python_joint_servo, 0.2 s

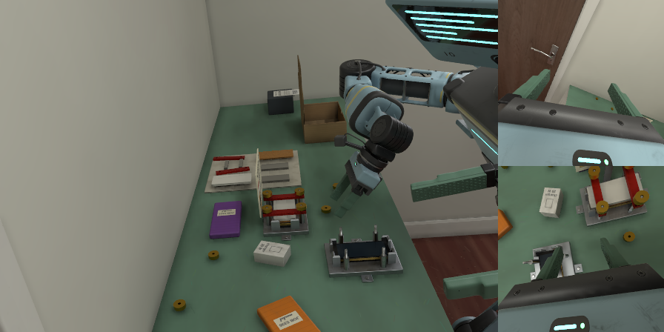R joints 126 33 -99 134 -125 90 103, 461 -105 917, 59 0 -81, 0 -100 0, 70. L joints 47 63 47 127 -107 83 31, 430 490 1229, 98 -5 -18, 0 -96 27, 110. Torso joints 369. Base. Camera 570 881 1506, 8 -90 -43, -99 -4 -11
right.servo_j([2.200, 0.578, -1.729, 2.341, -2.190, 1.570, 1.797])
right.gripper.move(0.070)
left.servo_j([0.823, 1.096, 0.828, 2.222, -1.875, 1.451, 0.536])
left.gripper.move(0.110)
torso.move(0.369)
base.move(0.000, 0.000, 0.000)

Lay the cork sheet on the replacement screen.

right.servo_j([2.241, 0.805, -1.737, 2.333, -2.115, 1.448, 1.586])
left.servo_j([0.825, 1.100, 0.827, 2.220, -1.874, 1.451, 0.538])
